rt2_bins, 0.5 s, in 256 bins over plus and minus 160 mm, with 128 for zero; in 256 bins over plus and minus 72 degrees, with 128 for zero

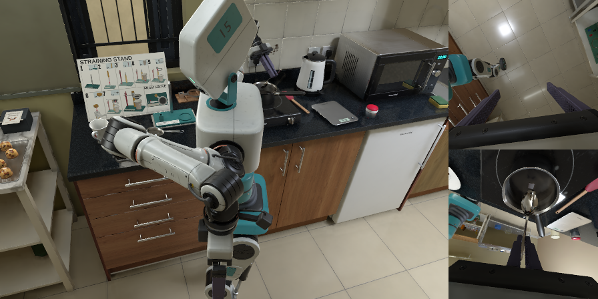R -184 -609 1132, -51 61 -61, -76 -65 -1, 9. L 55 520 1172, 0 0 -100, 0 100 0, 128. Base. Camera 55 937 1850, 0 -79 -62, -100 -2 3

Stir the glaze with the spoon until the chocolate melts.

0 128 127 92 128 127 128 254 128 128 128 128 128 128 0 128 128 128
